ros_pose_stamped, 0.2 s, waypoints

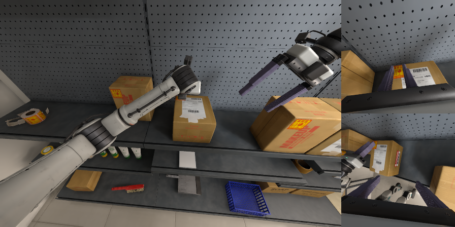R 517 -274 1136, 3 49 -87, 2 -87 -49, 128. L 662 -7 1063, 77 0 -64, 0 -100 0, 30. Base. Head 5 41. Camera 155 7 1370, 75 6 -66, 8 -100 0
right_pose: {position: {x: 0.5166, y: -0.2742, z: 1.1363}, orientation: {x: -0.968, y: -0.008, z: -0.017, w: 0.251}}
right_gripper: {position: 0.1276}
left_pose: {position: {x: 0.6622, y: -0.0074, z: 1.0631}, orientation: {x: -0.907, y: -0.001, z: -0.422, w: 0.001}}
left_gripper: {position: 0.0304}
base: {forward: 0.0000, left: 0.0000, turn_left: 0.000}
head: {pan: 0.080, tilt: 0.719}

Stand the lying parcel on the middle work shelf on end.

right_pose: {position: {x: 0.5161, y: -0.2742, z: 1.1371}, orientation: {x: -0.968, y: -0.008, z: -0.018, w: 0.251}}
left_pose: {position: {x: 0.6381, y: -0.0078, z: 1.0873}, orientation: {x: -0.907, y: -0.001, z: -0.422, w: 0.001}}
head: {pan: 0.079, tilt: 0.718}
